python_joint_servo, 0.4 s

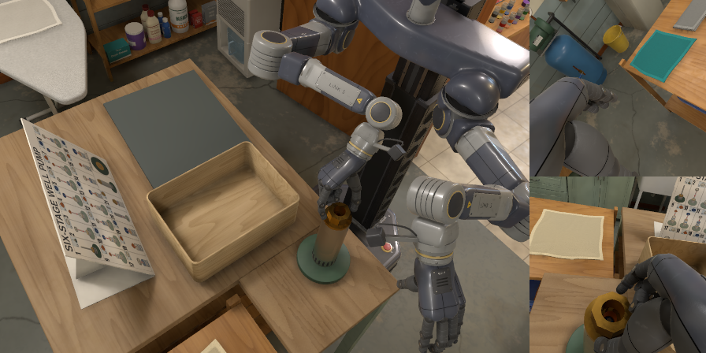R joints -13 107 -90 85 63 -93 128, 452 178 252, 17 39 -91, 92 -40 0, 38, tips 16 10 125, 15 83 125, 6 43 73, -10 41 64, -22 40 58. L joints 52 101 -61 69 52 -109 64, 556 439 330, -1 0 -100, -50 -87 0, 96, tips 15 12 123, 21 -106 124, 4 -106 125, -13 -107 122, -28 -104 102. Torso joints 580. Base. Camera 965 438 1126, -42 -41 -81, -74 67 5
right.servo_j([-0.221, 1.874, -1.565, 1.480, 1.106, -1.621, 2.236])
right.gripper.move(0.038)
right.move_thumb(0.016, 0.010, 0.125)
right.move_index(0.015, 0.083, 0.125)
right.move_middle(0.006, 0.043, 0.073)
right.move_ring(-0.010, 0.041, 0.064)
right.move_little(-0.022, 0.040, 0.058)
left.servo_j([0.904, 1.759, -1.065, 1.211, 0.901, -1.904, 1.110])
left.gripper.move(0.096)
left.move_thumb(0.015, 0.012, 0.123)
left.move_index(0.021, -0.106, 0.124)
left.move_middle(0.004, -0.106, 0.125)
left.move_ring(-0.013, -0.107, 0.122)
left.move_little(-0.028, -0.104, 0.102)
torso.move(0.580)
base.move(0.000, 0.000, 0.000)

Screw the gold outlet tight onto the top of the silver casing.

right.servo_j([0.025, 1.813, -1.469, 1.584, 1.168, -1.240, 1.702])
right.move_thumb(0.016, 0.009, 0.125)
right.move_middle(0.006, 0.043, 0.074)
right.move_ring(-0.010, 0.041, 0.066)
right.move_little(-0.022, 0.040, 0.060)
left.servo_j([0.905, 1.760, -1.065, 1.209, 0.901, -1.904, 1.108])
base.move(0.000, 0.000, -0.001)
